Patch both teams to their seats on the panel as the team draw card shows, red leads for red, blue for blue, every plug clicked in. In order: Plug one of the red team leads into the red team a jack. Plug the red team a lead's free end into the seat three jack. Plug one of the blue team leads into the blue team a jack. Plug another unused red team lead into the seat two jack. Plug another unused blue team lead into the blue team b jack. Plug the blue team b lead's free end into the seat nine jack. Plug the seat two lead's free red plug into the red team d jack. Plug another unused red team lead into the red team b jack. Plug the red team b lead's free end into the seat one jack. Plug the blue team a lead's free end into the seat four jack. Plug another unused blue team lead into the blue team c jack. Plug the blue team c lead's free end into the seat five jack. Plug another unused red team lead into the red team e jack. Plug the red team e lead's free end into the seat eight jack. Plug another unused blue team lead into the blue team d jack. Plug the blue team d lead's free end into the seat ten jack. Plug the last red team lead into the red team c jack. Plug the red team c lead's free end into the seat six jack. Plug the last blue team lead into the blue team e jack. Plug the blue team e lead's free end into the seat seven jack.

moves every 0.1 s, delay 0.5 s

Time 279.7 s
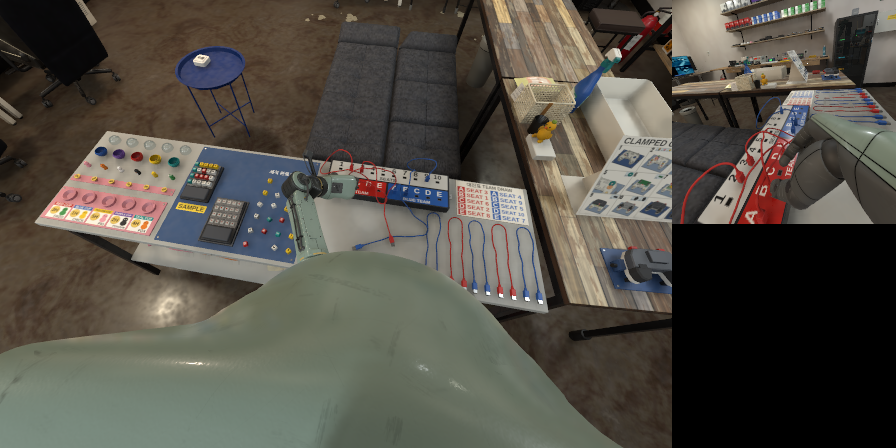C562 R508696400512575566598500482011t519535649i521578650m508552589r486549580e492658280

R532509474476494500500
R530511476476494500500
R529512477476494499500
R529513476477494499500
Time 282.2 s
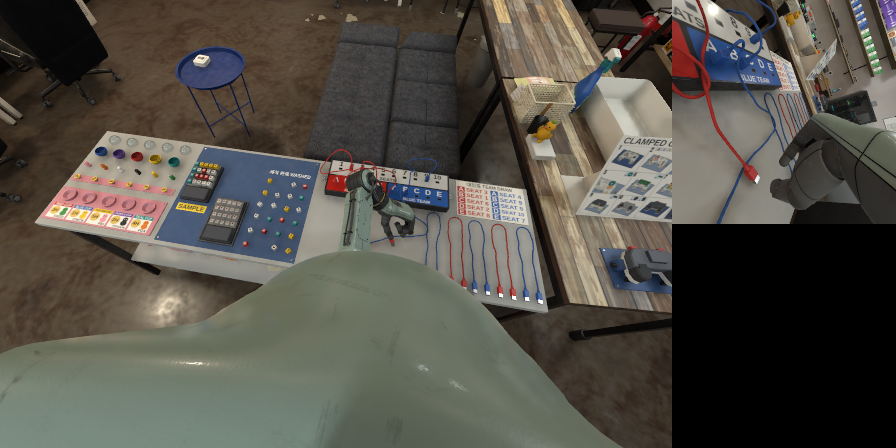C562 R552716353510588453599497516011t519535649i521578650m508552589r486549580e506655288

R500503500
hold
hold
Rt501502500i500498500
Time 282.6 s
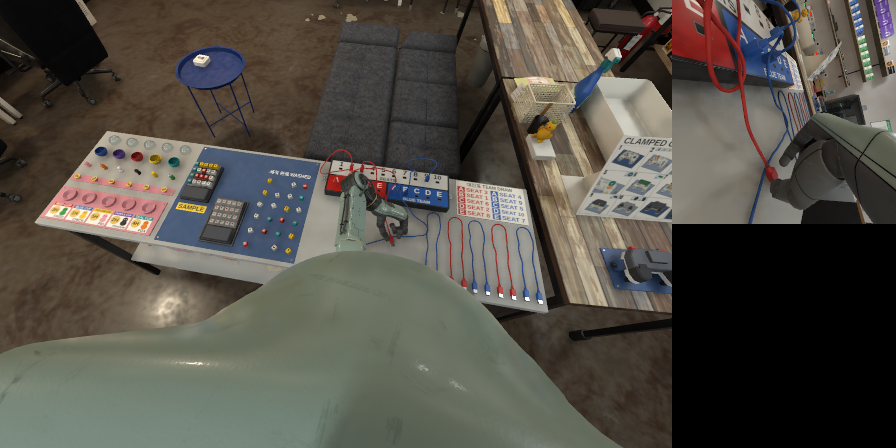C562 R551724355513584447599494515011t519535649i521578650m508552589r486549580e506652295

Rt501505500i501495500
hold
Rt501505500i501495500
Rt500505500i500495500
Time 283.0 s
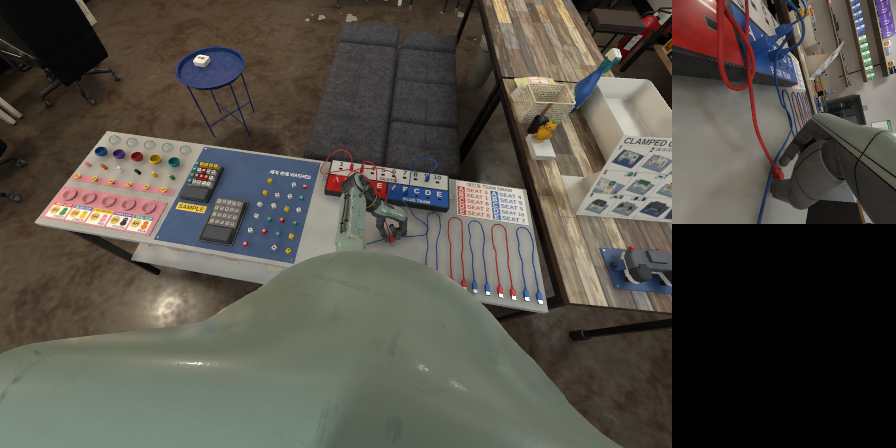C562 R551726356513584447599494516011t519535649i521578650m508552589r486549580e506651296

hold
Rt501500500i500499500
Rt501505498i501495498r500500499
Rt502511496i502490496m500500496r500500496
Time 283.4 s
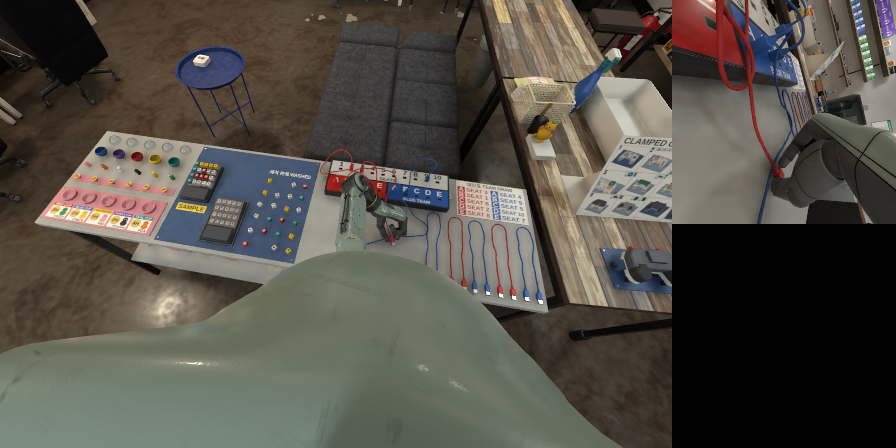C562 R551726356513584447599495516006t519538649i521574650m508552589r486549580e506651296

Rt502515495i502487495
Rt501509497i501492497r500500496
Rt501505499i501496499m500500496r500500497
Rm500500496r500500497
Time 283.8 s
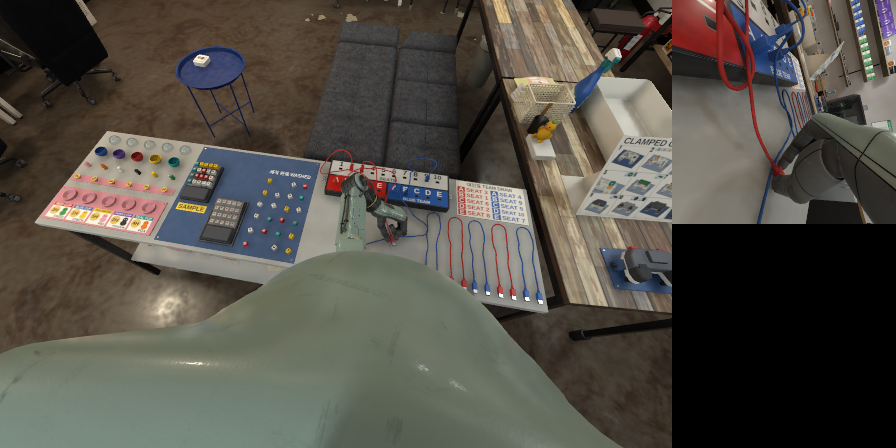C562 R551726356513584448599495516003t519540649i521571651m508552589r486549580e506651296

Rr500501497
Ri500495499m500500496r500501497
hold
Rm500501497r500501497
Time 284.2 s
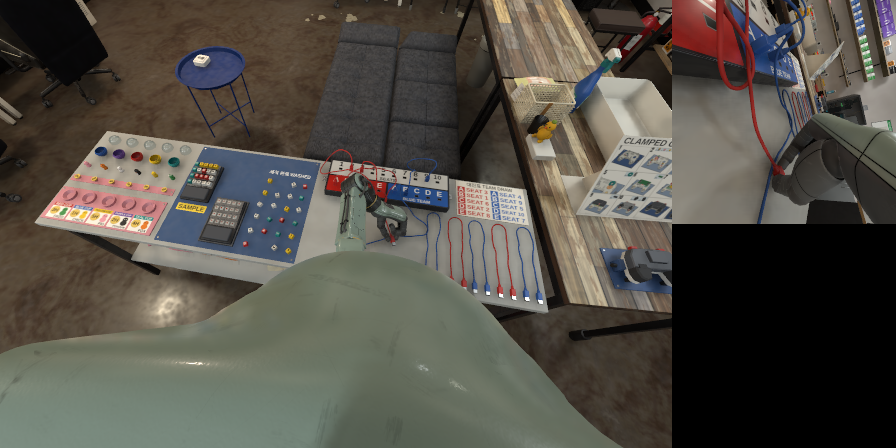C562 R551726356513584448599495516001t519541648i522570649m508553585r486549576e506651296

R500498500t501506498i501493498m500501498
R500490500t501507498m500501498r500501498
R499480501501500500500t501508498i501492498m500500498r500501498
R498469503504502500500m500500498
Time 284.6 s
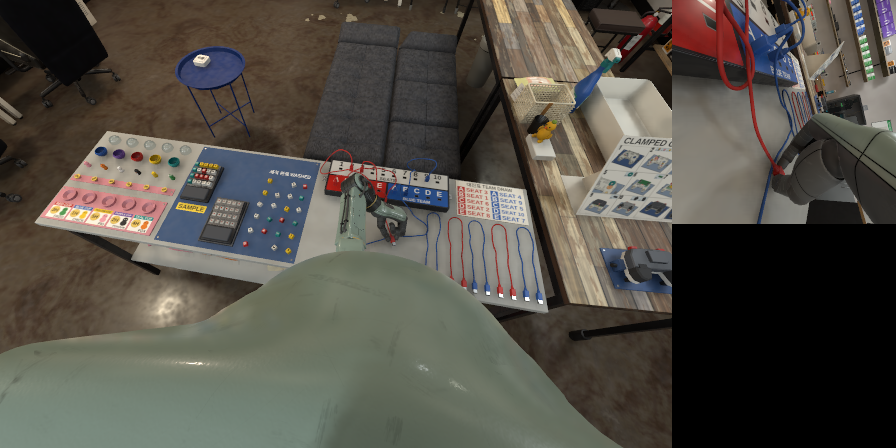C562 R551726356513584448599495516002t519541648i522571650m508553581r486550572e506651296

R495462508508504501500t501509497i501491497
R488461518512506502500t501512497i502489496
R481461528515507503500t501513496i502487495
R477464536517508503500t501515495i502486495
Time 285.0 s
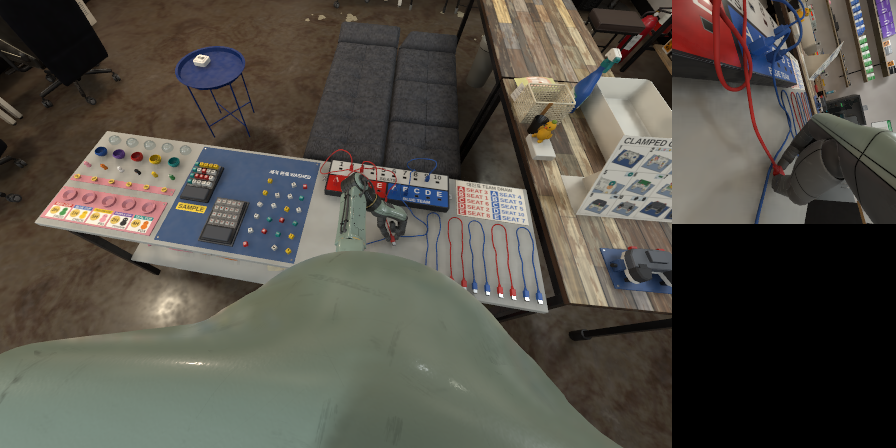C562 R551724356513584448599494516002t519541648i522570650m508554578r486551569e506652295

R475468538519509503500t502517494i503485494
R475471539521509503500t502515495i502487495
R474474540522510504500t501509498i501492498
R473478541522510504500t501508498i501493498
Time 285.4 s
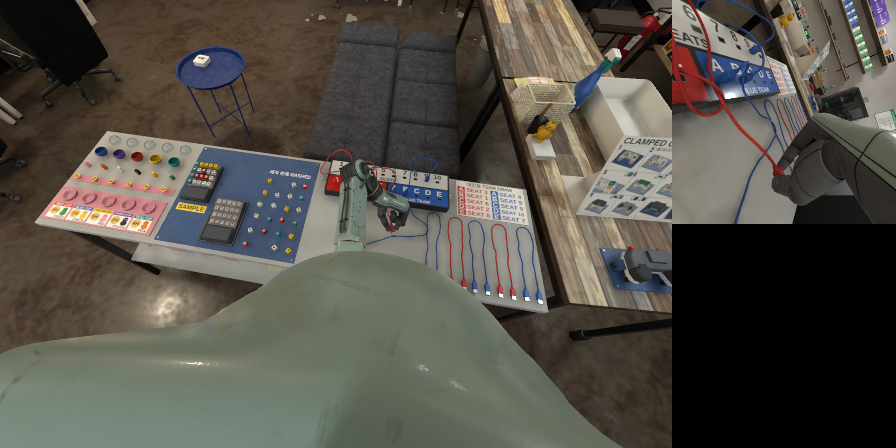C562 R548709361509590458599494510002t519541648i522569650m508554576r486551568e505653292

R472482542522509504500i501492498
R471486543521509504500i501491497
R471490544520509503500t502511497i502489496
R472495543518508503500t501513496i502487495
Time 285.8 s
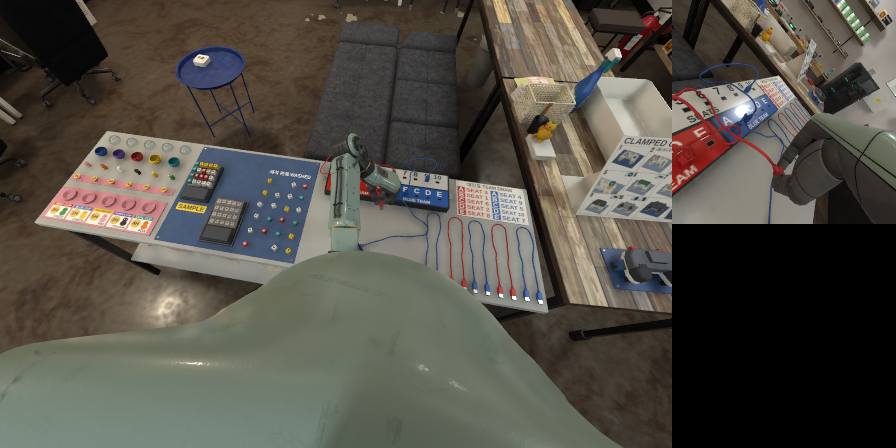C562 R537694378502599486600498495001t519542648i522569650m508554576r486551568e503650298

R474498540516507503500t502515495i503485495
R477500535513505502500t502517495i503484495
R481501529510504502500t502519494i503482494
R485500523507502501500t502518494
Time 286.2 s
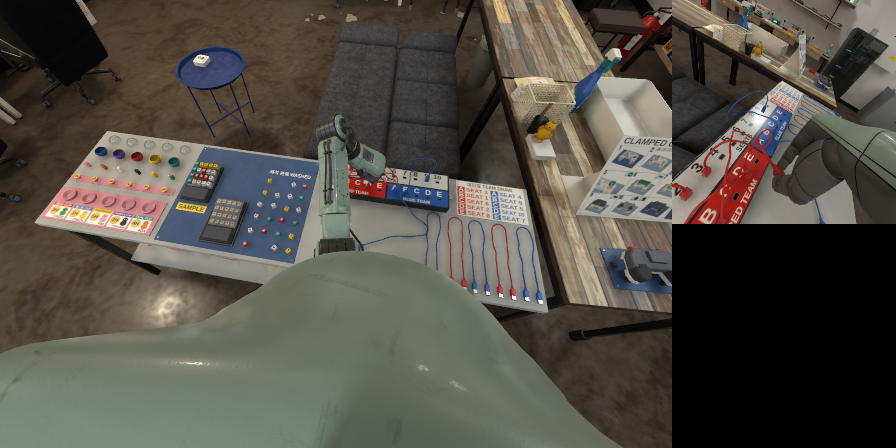C562 R523685402496597523598509480002t519541648i521570650m508554576r486551568e497644307

R489500517504501500500
R494500509i503482493
Rt501512496i502487495
Rt501510497i502489496
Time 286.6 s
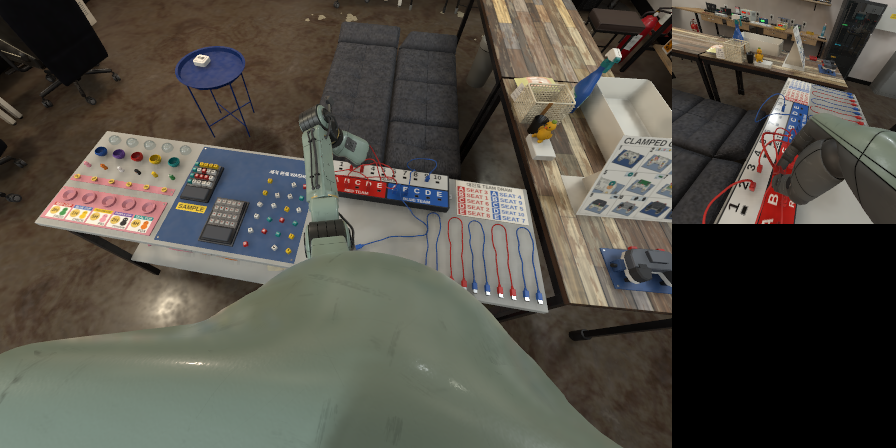C562 R513684418497590543595516473001t519542648i522570650m508554576r486551568e494639313

Rt501507498i501492498
Rt501508498
hold
R500501500i501491497
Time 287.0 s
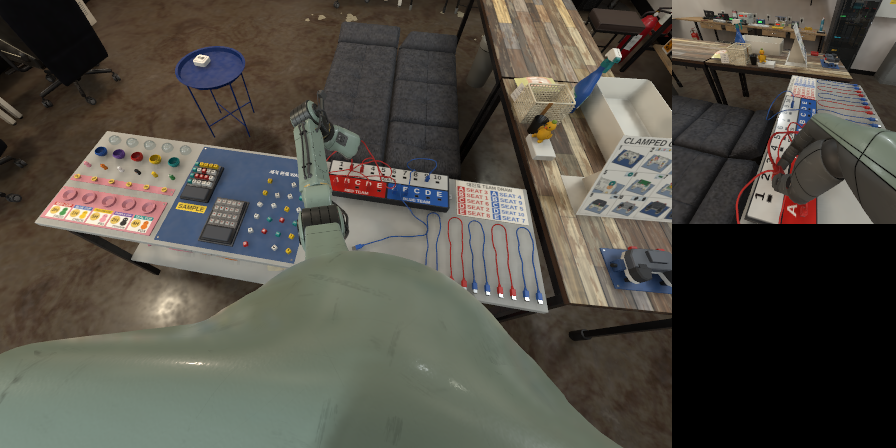C562 R508684426497587549594519472001t519542648i522570650m508554576r486551568e491634318

R500505500e500506500
R500513500e500514500
R500521500e500520499
R500525500e500521499
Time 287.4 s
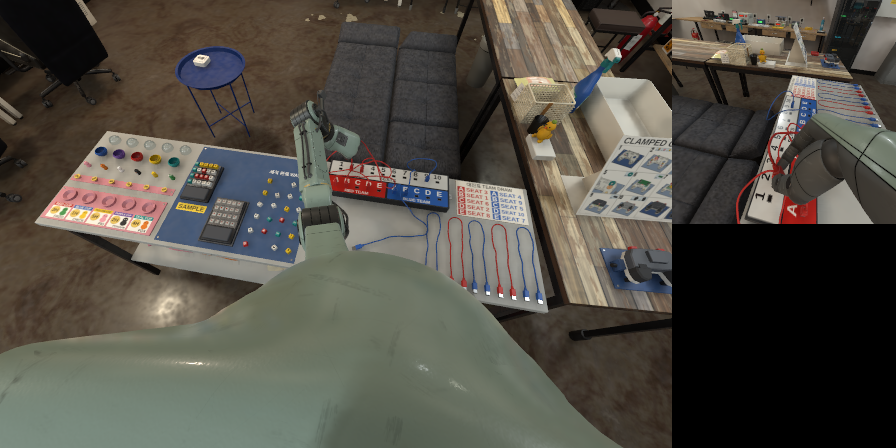C562 R508684426497587549594519472002t520541648i522570650m508554576r486551568e491634318

R500524500e500521499
R500521500e500521500
R500520500e500521500
R500517500e500521500
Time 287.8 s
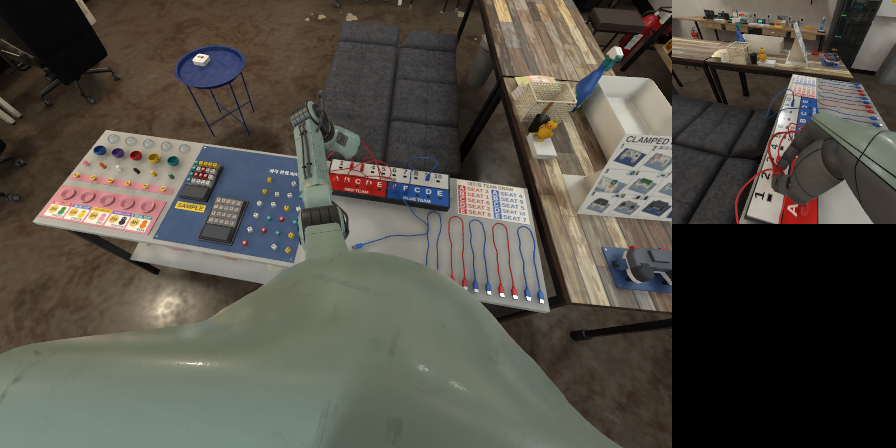C562 R508684426497587549594519472002t519541649i521570650m508554576r486551568e491634318

R500510500e500516500
hold
hold
hold
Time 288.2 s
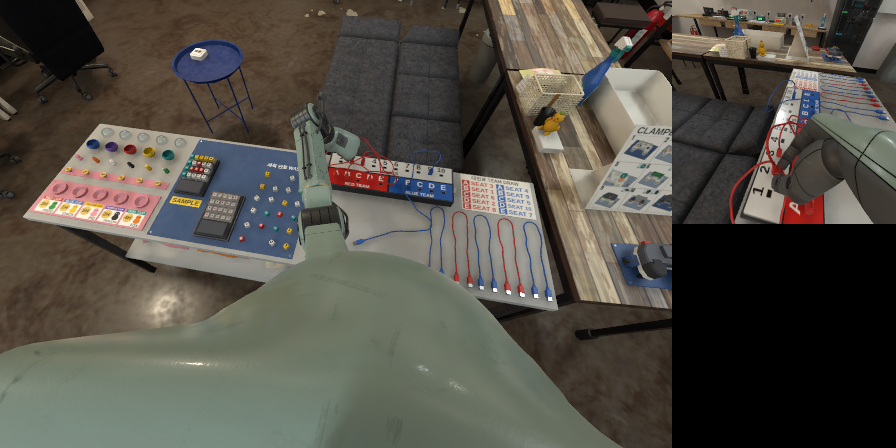C562 R508686426497587549594519472002t519541649i521570650m508554576r486551568e491635318

hold
hold
R499507504503501500500
R497513509505501500500t499507498i501493498
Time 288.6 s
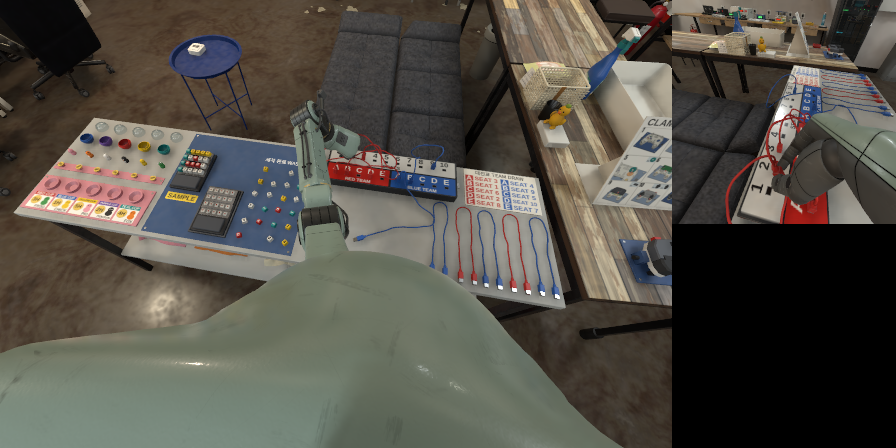C562 R508684426497587549594519472002t519541649i521570650m508554576r486551568e491634318

R496516510
R496516510501500500500t500508497
R497514507t501510497i502491497
R499511503t501511497i502489496
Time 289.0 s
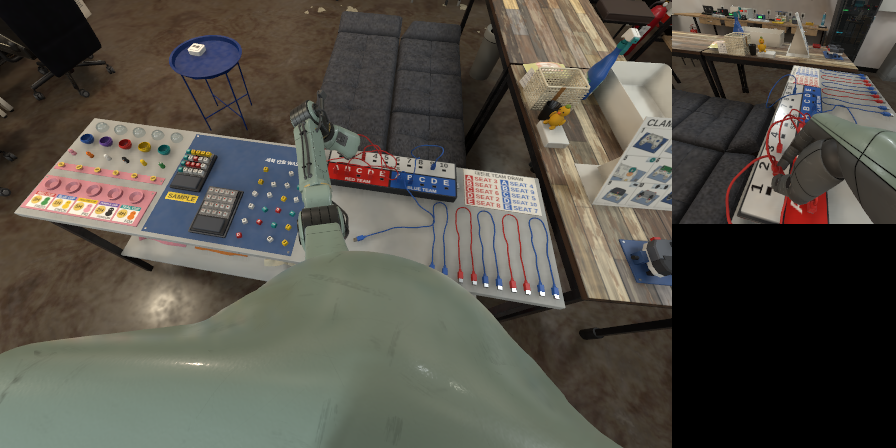C562 R508684427497587550594519472002t519541649i521570650m508554576r486551568e491634318

R500508501t502510498i502491497
R500505501t501507498i500494498
R502504502t501507498m500500501
R503502502r500500501
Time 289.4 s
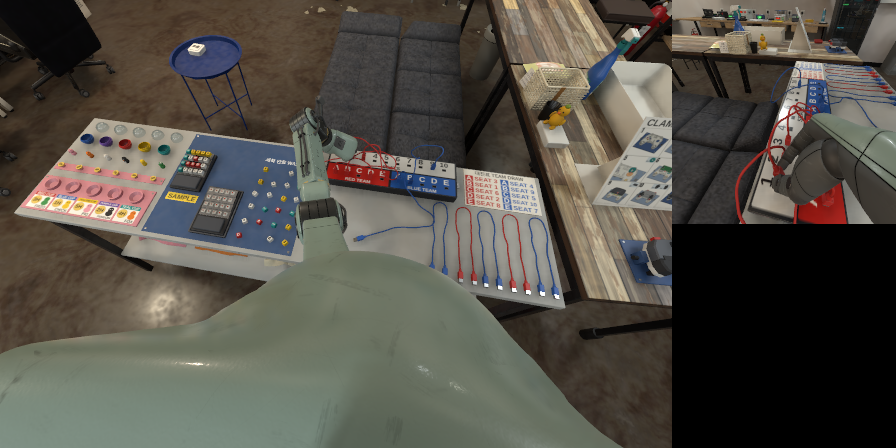C562 R506692431498585553594520472002t519541648i521570650m508554576r486551568e490631321

R503501502501500499500
R503501502502500497500i501493498
R500502500505501492500t501509498i501492498
R497503498508503486500t501511497i501491497r500500499
